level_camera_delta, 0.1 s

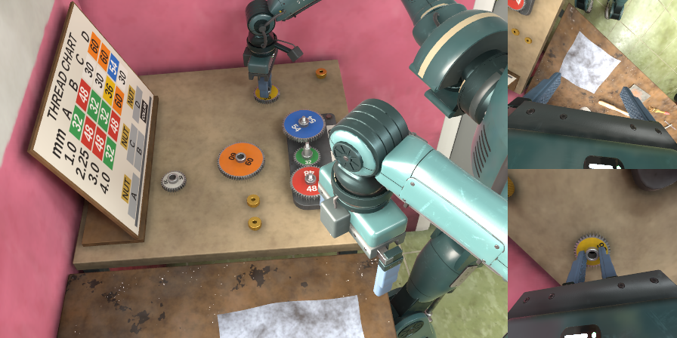R -41 956 1055, 0 100 0, -24 0 -97, 23. L 83 630 385, 0 100 0, 45 0 -89, 110. Base. Camera 979, -6 77 64, 100 7 0

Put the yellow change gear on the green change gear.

R501497500500499500490
